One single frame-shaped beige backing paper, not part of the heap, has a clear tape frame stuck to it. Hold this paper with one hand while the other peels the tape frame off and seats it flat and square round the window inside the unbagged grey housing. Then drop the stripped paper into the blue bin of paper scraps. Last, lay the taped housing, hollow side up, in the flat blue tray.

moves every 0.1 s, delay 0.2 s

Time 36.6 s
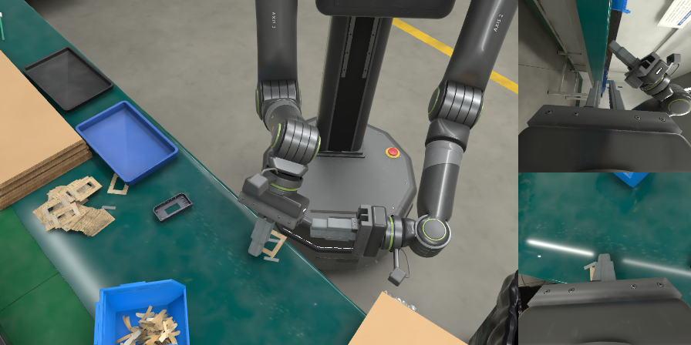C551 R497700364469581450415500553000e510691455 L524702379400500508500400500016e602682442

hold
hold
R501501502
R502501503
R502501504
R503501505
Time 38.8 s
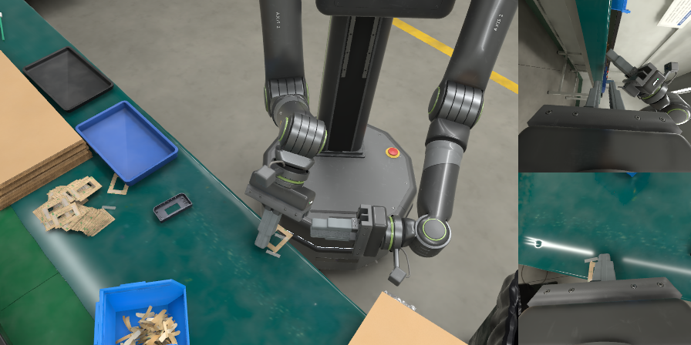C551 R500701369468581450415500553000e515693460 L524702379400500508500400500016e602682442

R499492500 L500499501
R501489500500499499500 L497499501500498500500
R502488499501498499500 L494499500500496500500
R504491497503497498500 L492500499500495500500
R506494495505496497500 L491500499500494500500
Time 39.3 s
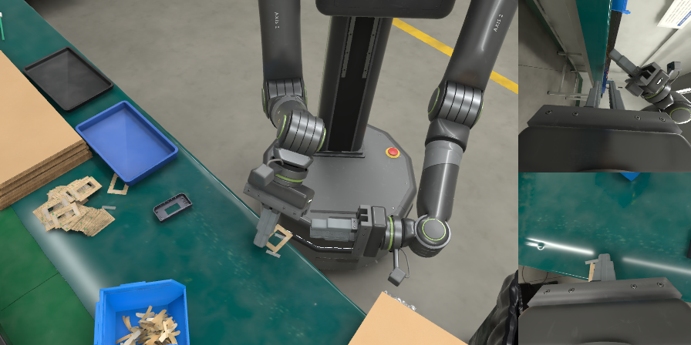C551 R500699368469581451415500553000e514692458 L523702379400500507500400500016e601682442

R507497494506496497500 L490500499500494500500
R508497494506495497500 L489500499500496500500
R508497495505496497500 L491500499500497500500
R506497497504496498500 L492499500
R505497498504497498500 L492499501
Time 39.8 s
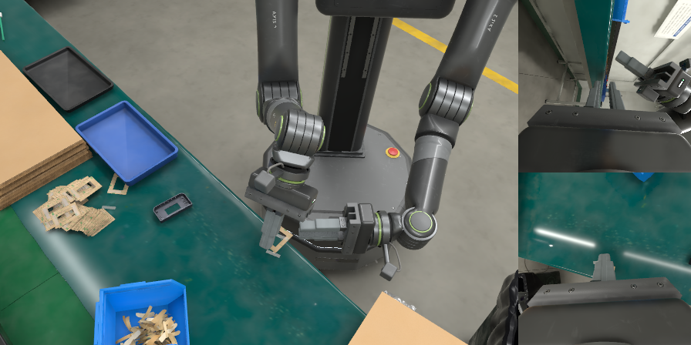C551 R503696365477587456411500546000e510688450 L518703378400500498500400500016e598683446

R504498498503498499500 L491498501
L492498501
L494499501
hold
hold
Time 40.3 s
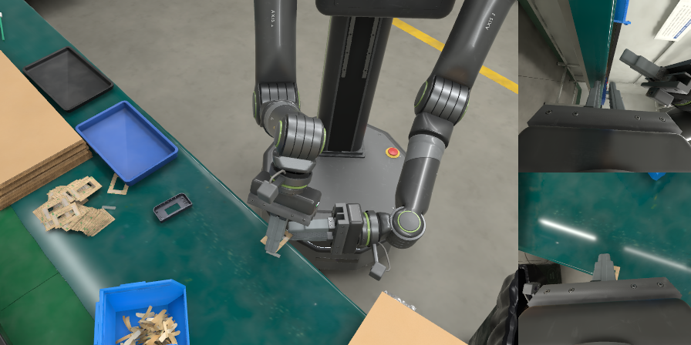C551 R505695363481590461409500542000e509685446 L513703377400500496500400500016e595682445

hold
L501499501500500500497
L501499501500500500496
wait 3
L501498502500500500497
hold
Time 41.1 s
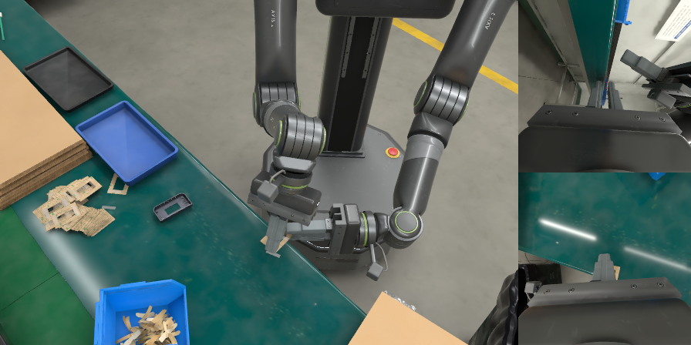C551 R505695363481590460409500542000e509685446 L512703377400500496500400500012e594681444

L500499502500500501497
hold
L501499501
hold
hold
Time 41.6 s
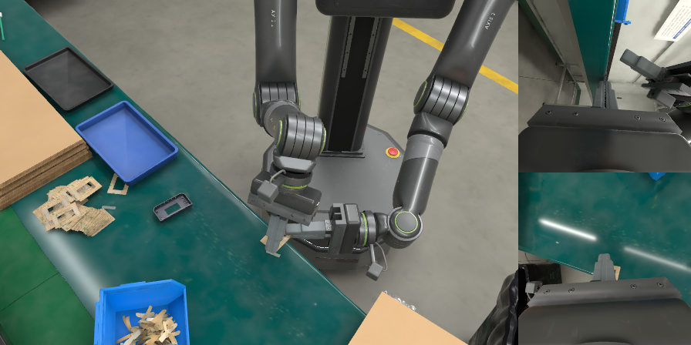C551 R505695363481590460409500542000e509685446 L512703377400499496501400500000e594681444

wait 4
R501500501500500500540 L501498501
R500502501
R500503501500501500500 L501496501
R500502501 L500495502
R501501501 L500495502
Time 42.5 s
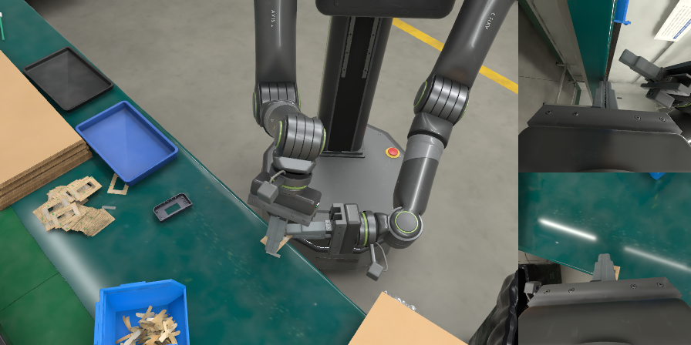C551 R505696363481590461409500542000e509685447 L512702377400500496500400500000e594681444

R501501501 L501496501
R501501501500501500500 L501497501
hold
hold
hold
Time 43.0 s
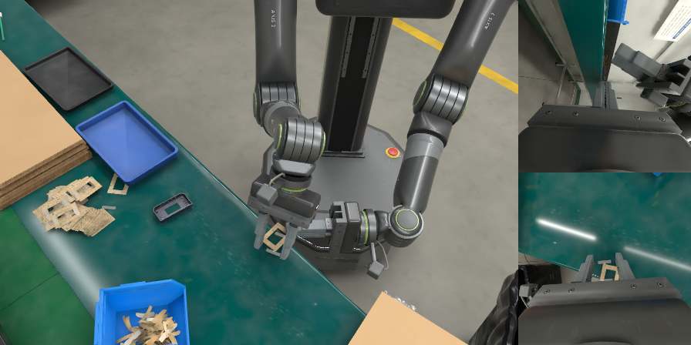C551 R505697363481590461410500543040e509686447 L512701377400500496500400500000e594682445

R500501501
R500504501
R501505501
R501505500
R501504500
R500504501
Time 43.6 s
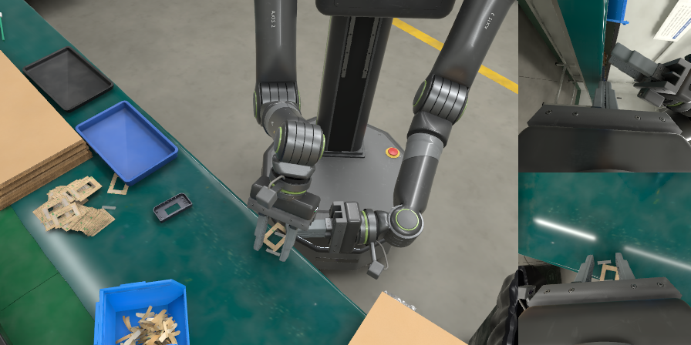C551 R505699363481590461410500544040e509686448 L512701377400500496500400500000e594682445

hold
hold
hold
R501499501500500500497
R501499501500500500496
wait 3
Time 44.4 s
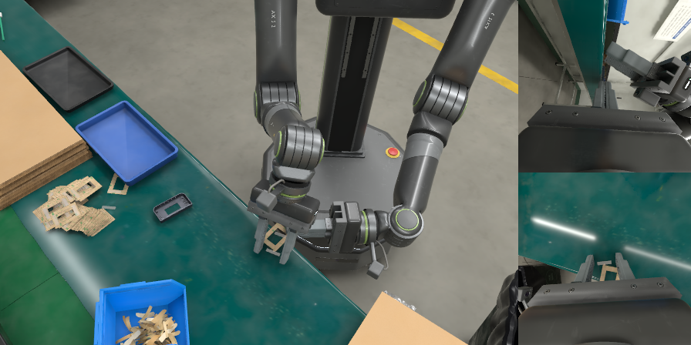C551 R505701363481590461410500544040e509687448 L512701377400500496500400500000e594682445

R501499500500500500497
hold
R500499501499500500497
hold
R501499501500500500497
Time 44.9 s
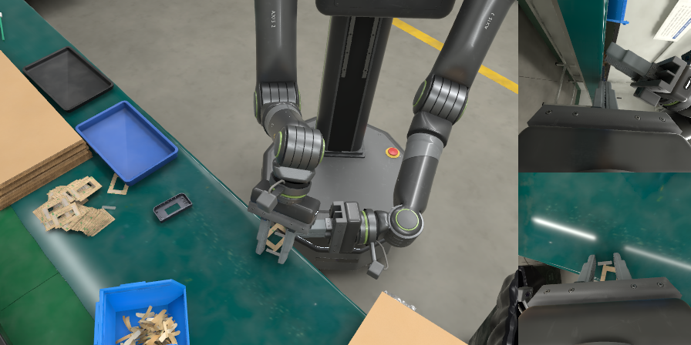C551 R505701363481590461410500544033e509687448 L512701377400500496500400500000e594682445

R501499501
R501499501500500500497
hold
hold
R500499501500500500496
R500499501500500500508
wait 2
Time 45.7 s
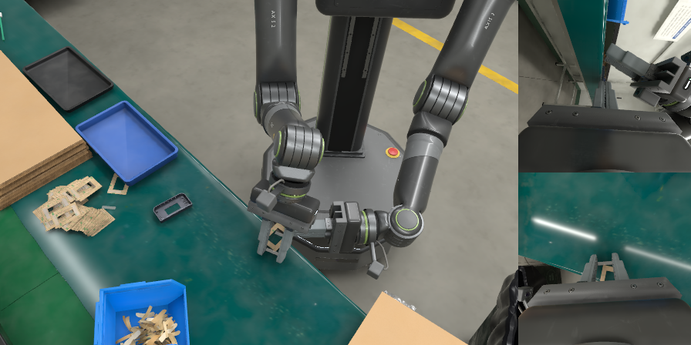C551 R505701363481590461410500544027e509687449 L512701377400500496500400500000e594682445

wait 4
R500499499
R500498498
R500498498499500501500
R500497499497500502500
R500496499495500502500 L501498502
R500493500493500503500
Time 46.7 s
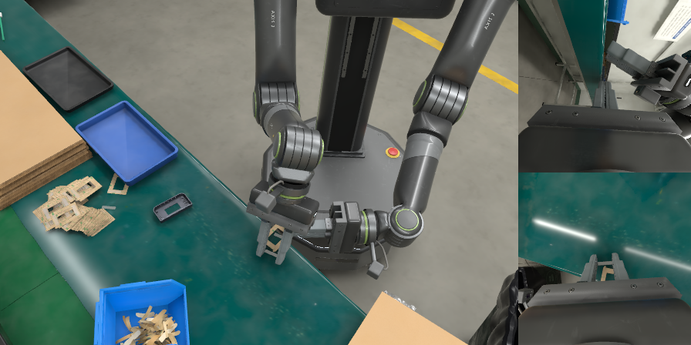C551 R504700362480589460410500544027e509686448 L512701377400500496500400500000e594682445

R499489501492500504500
R497486501491500505500
R497486501492500504500
R497486502494500503500
hold
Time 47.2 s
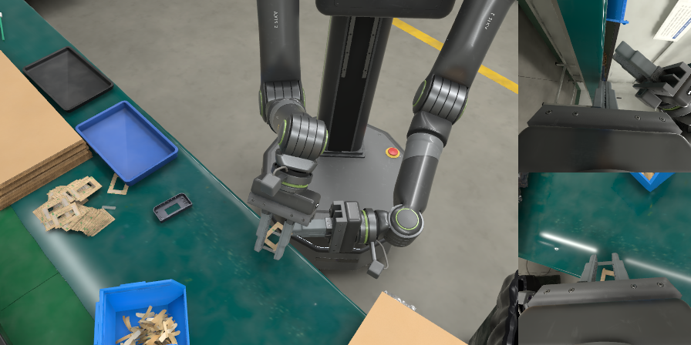C551 R503696362475582448410500544027e512689452 L512701377400500496500400500000e594682445

R500497501
hold
hold
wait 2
R493498504500502500500
R483498507500505500500
